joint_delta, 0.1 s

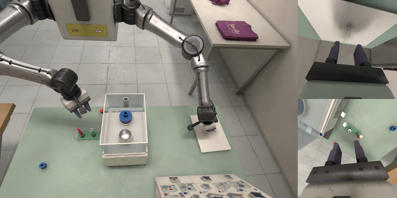R joints 94 17 -103 98 85 -68 -143, 518 19 257, 15 15 -98, 71 -71 0, 38. L joints 79 57 -118 55 76 -60 105, 527 676 96, -4 47 -88, -100 -6 1, 42. Torso joints 316. Base. Camera 894 244 877, -58 10 -81, 6 99 8

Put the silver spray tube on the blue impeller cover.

R454512475500449532504500
